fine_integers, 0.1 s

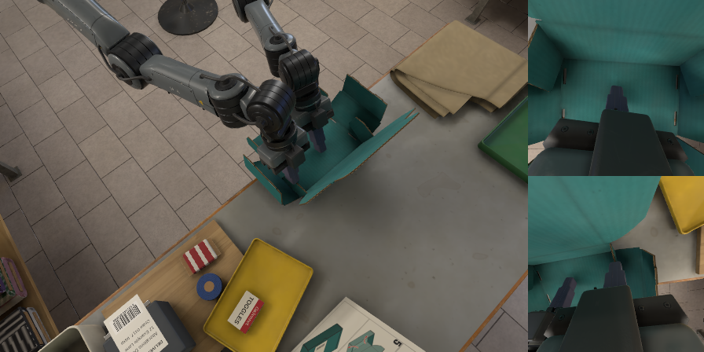R 730 -80 82, 28 0 -96, 0 -100 0, 0. L 696 49 20, 50 -6 -86, -12 -99 0, 0. Base. Camera 929 -282 722, -35 22 -91, 65 76 -6
72962,-8004,8243,31086,3,4457,0,69600,4937,2005,29980,-1878,8125,0,0,0,0

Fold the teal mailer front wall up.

71308,-7964,6470,31276,278,2919,0,69427,4942,1005,30008,-1876,8045,103,-3,5,2
